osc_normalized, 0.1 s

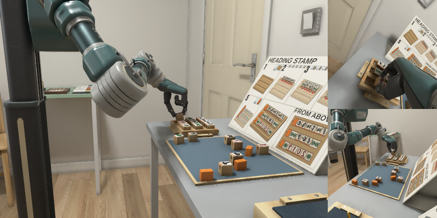R 426 -41 61, 16 2 -99, 99 -1 16, 11, tips 15 29 124, 16 64 125, 7 45 63, -10 43 56, -22 42 51. Base. Camera 196 -936 263, 19 96 -20, 98 -19 0

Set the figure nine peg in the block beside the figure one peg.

[0.001, 0.002, -0.020, 0.000, 0.000, 0.000, 1.00, 0.000, 0.000, 0.000, 0.000, 0.000, 0.000, 0.000, 0.000, 0.000, 0.000, 0.000, 0.000, 0.000, 0.000, 0.000, 0.000, 0.000, 0.000]
